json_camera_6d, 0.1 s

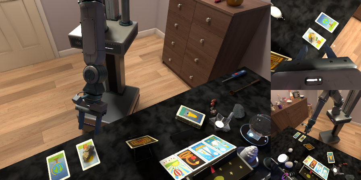R -184 153 695, -18 95 27, -93 -25 26, 60. Camera 692, 0 -72 -70
{"arm": {"position": [-0.184, 0.153, 0.695], "rotation": [-0.313, 0.200, -0.929, -0.932, -0.254, 0.259], "gripper": 0.060}}

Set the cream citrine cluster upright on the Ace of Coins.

{"arm": {"position": [-0.187, 0.109, 0.699], "rotation": [-0.310, 0.202, -0.929, -0.932, -0.259, 0.255], "gripper": 0.060}}
